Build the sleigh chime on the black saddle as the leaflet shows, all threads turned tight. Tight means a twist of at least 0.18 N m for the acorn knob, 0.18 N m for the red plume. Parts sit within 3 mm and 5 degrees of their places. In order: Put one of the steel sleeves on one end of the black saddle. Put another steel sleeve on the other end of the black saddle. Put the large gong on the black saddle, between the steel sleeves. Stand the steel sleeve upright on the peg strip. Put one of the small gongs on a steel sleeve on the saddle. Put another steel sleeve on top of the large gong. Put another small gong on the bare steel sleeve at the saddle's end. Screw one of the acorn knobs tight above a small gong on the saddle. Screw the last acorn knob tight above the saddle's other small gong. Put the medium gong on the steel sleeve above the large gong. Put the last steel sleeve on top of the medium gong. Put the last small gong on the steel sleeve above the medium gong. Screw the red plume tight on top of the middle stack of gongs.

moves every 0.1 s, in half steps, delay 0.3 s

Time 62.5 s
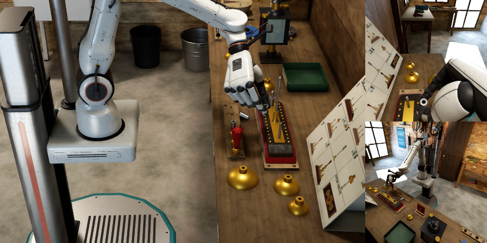C535 R561726587550585484464503407004t522547676i523580678m509564589r486561579l469559572e446627613

hold
R499500501499500499500
R499500501
hold
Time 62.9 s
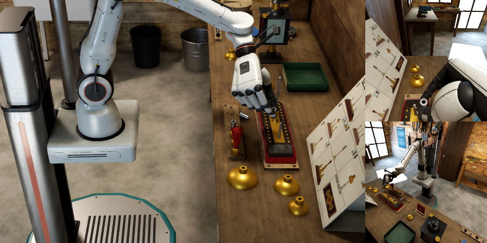C535 R566725583550585484466503406004t522547676i523580678m509564589r486561579l469559572e448628612

hold
hold
R515500489
R529500478
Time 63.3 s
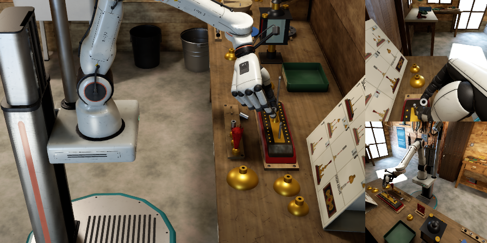C535 R566726583551585484466502406004t522547676i523580678m509564589r486561579l469559572e448628612

R529504478
R519504488
R509502495
R501502499
R499502499
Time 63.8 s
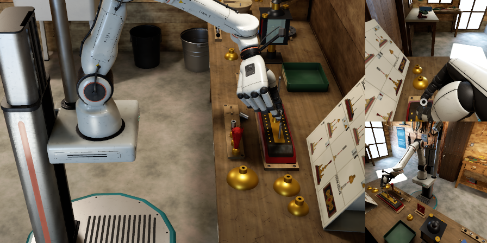C535 R570726580550585484466502406004t522547676i523580678m509564589r486561579l469559572e453629612

R499504499
R497506500
R497508500
R497510500
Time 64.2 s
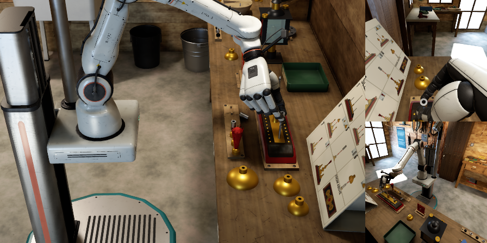C535 R572727579551585484466502406004t522547676i523580678m509564589r486561579l469559572e454630612

R499508499
R499504499
hold
R497498500
